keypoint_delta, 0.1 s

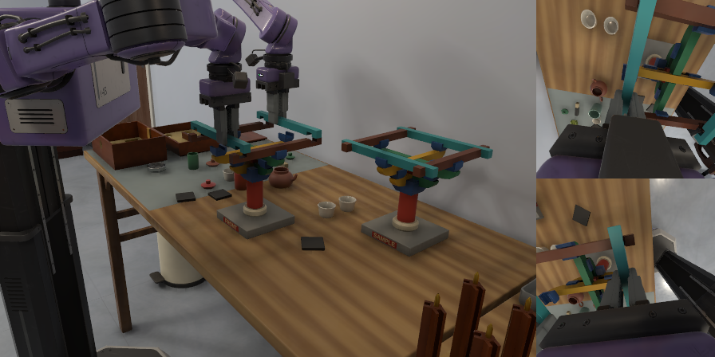R -87 264 921, 0 100 0, -82 0 -58, 15. L 23 264 1092, 0 100 0, -82 0 -58, 15. Base. Camera 1304, 0 36 93, 100 0 0

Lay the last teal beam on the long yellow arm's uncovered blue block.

R500507500495500496506500504 L500506500506500504495500496
